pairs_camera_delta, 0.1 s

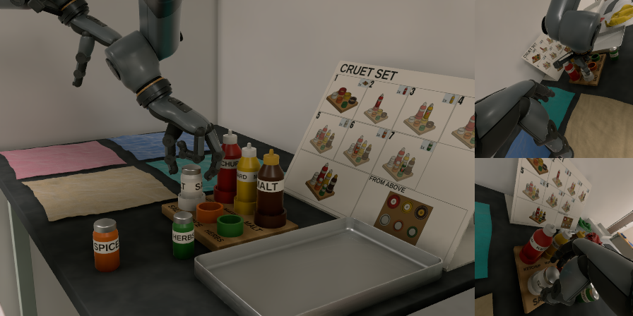R -82 18 988, -1 96 28, 96 9 -26, 54, tips 17 11 124, 27 82 125, 6 82 125, -13 40 66. L -268 -158 1120, 0 96 29, -100 -1 5, 96, tips 17 13 122, 29 -106 123, 6 -107 125, -18 -107 121. Base. Camera 390, 1 -96 -28

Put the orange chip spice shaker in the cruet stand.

R: position x=-1 y=-28 z=-9 grip=+1 thumb thumb_x=+0 thumb_y=+0 thumb_z=+0 index index_x=+0 index_y=+0 index_z=+0 middle middle_x=+0 middle_y=+0 middle_z=+0 ring ring_x=+0 ring_y=+0 ring_z=+0 | L: position x=+0 y=+0 z=+0 | base forward=+0 left=+0 turn_left=+0.0
